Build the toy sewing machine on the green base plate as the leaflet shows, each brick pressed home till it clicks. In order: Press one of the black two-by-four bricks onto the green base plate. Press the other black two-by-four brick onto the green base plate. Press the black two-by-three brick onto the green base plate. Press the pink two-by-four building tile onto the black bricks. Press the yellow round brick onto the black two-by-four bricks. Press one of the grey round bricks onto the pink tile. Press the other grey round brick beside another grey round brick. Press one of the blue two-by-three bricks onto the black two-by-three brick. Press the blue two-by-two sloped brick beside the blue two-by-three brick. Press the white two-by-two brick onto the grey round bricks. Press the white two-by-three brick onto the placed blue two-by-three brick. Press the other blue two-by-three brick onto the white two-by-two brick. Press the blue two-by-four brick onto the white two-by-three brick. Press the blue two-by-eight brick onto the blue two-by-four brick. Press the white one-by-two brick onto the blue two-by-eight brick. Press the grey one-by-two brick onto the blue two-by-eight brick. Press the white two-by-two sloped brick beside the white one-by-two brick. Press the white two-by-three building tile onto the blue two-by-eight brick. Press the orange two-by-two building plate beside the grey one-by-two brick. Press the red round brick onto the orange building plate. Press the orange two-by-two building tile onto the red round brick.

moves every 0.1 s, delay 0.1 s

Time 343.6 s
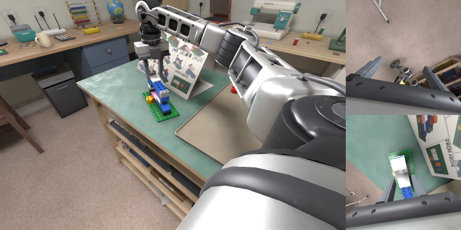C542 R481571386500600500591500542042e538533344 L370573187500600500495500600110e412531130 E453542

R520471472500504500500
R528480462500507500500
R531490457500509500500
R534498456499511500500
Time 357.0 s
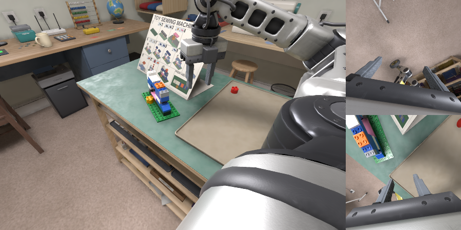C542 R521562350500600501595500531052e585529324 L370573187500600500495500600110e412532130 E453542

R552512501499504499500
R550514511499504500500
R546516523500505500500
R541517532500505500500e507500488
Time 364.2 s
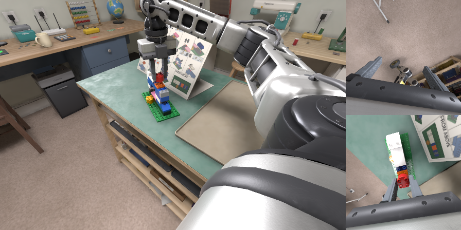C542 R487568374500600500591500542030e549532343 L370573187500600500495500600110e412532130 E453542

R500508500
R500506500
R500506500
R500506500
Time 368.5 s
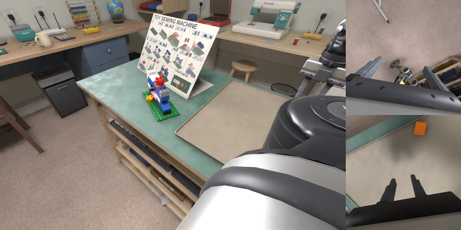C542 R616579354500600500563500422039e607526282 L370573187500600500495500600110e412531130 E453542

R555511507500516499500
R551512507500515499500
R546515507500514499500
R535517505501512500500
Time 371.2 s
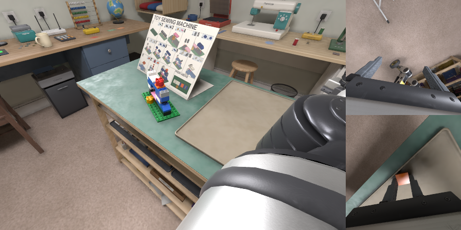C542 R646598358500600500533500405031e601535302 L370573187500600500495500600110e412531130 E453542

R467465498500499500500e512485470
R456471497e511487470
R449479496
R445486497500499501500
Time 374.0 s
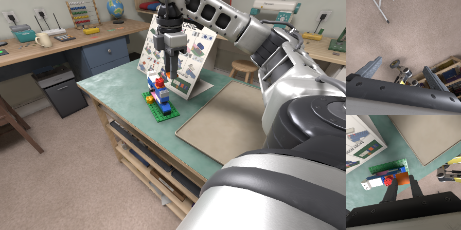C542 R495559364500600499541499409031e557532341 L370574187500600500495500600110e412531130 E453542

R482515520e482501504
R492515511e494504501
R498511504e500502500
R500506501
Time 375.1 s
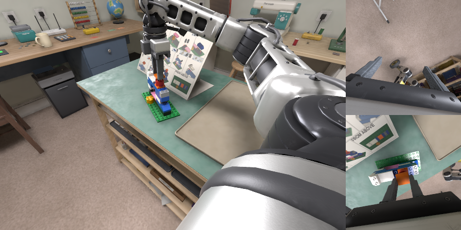C542 R486566373500600500542500409031e548531343 L370573187500600500495500600110e412532130 E453542

R500505499
R500506499
R500505500
R500505500
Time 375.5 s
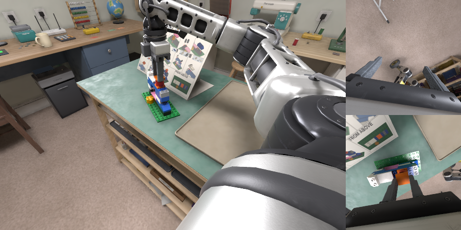C542 R486567373500600500542500409031e549531343 L370573187500600500495500600110e412532130 E453542

R500506500
R500507500
R500508500
R501510500
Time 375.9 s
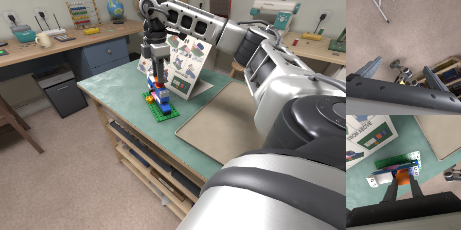C542 R486568373500600501542501409031e549532343 L369574187500600500495500600110e412532131 E453542

R501510500
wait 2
R500505500
R500502500499501499515
R501501500500501499511
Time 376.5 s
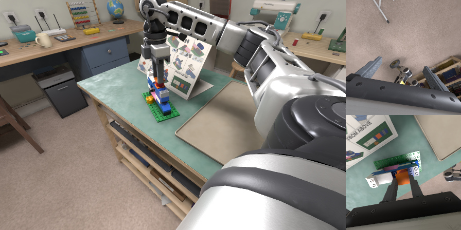C542 R486569373500600500542500409031e549532343 L370574187500600500495500600110e412532130 E453542

R500500500500500500500
hold
R500498500
R503488499
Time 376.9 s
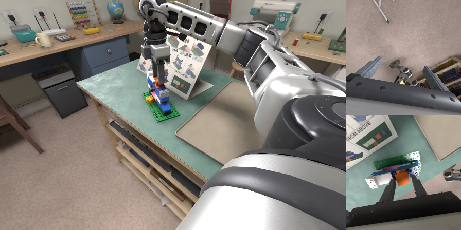C542 R486569373500600500542500409042e549532343 L370573187500600500495500600110e412532130 E453542

R509477496
R524475489
R538480482
R547488479
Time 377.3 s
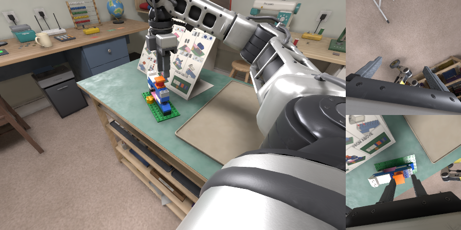C542 R493561370500600500542500409042e553530342 L370573187500600500495500600110e412532130 E453542

R550494477
R551498477
R551499477499500500540
R552499478499500500540
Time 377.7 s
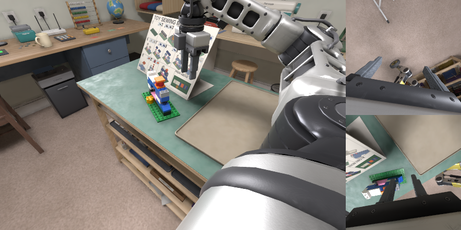C542 R514558360500600501542501409042e572530334 L370573187500600500495500600110e412532130 E453542

R553499480500500499540
R553499482500500499538e539502462
R553500486499500500500e535503459
R552500496e528494460
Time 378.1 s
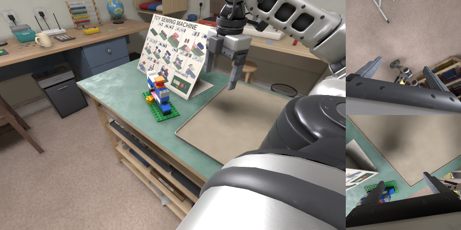C542 R536557352500600501542501409110e591529318 L370573187500600500495500600110e412531130 E453542

R548500505e521484465
R537500511e512484477
R526500513e505487488
R513500510e502489494
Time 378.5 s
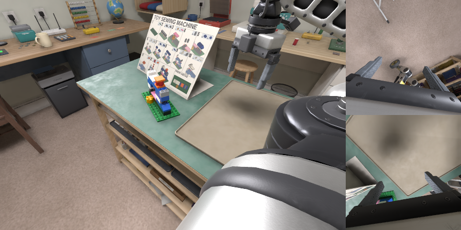C542 R554557354499600500542500409110e600525304 L369573187500600500495500600110e412532130 E453542

R504500504e500493498
Re500496499
hold
hold
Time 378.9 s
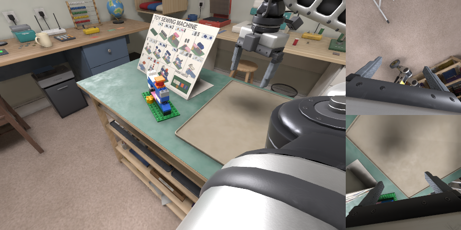C542 R556557356500600500542500409110e601522302 L370573187500600500495500600110e412532130 E453542

hold
hold
hold
hold
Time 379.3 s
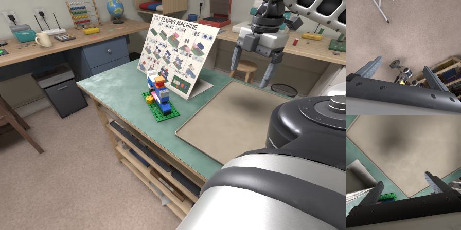C542 R556557356500600500542500409110e601522302 L370573187500600500495500600110e412532130 E453542

hold
hold
hold
hold
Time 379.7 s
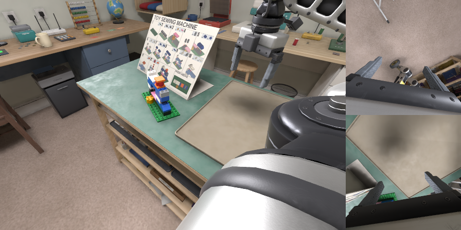C542 R556557356500600500542500409110e601522302 L370573187500600500495500600110e412532130 E453542

done
